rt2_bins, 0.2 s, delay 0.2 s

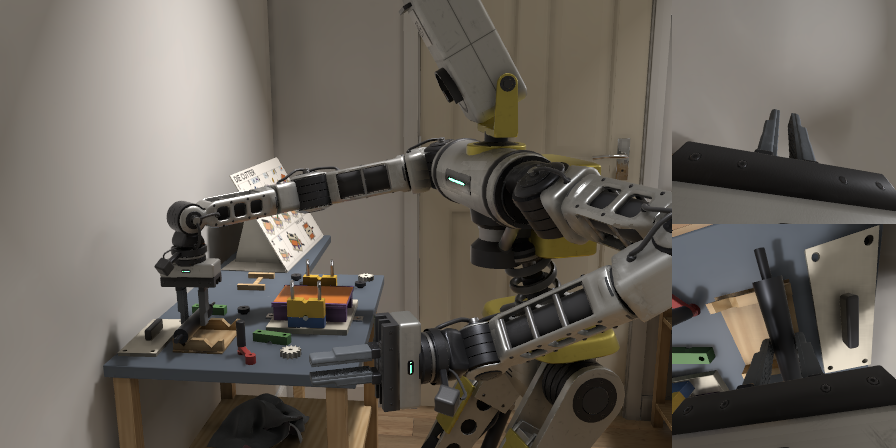R 591 -200 45, 0 0 -100, 94 -34 0, 29. L 429 369 169, 100 0 0, 0 0 100, 13. Base. Camera 549 1114 511, -19 -96 -21, -98 19 -2

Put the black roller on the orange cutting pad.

0 114 124 161 128 128 128 210 128 128 128 128 128 128 225 128 128 128
